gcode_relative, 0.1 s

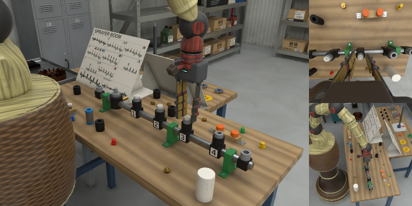R 524 -193 136, 0 0 -100, 21 -98 0, 35. Base. Camera -4 -799 558, 50 75 -43, 83 -55 0

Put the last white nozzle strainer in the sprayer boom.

G91 G1 X0.0 Y0.0 Z7.4
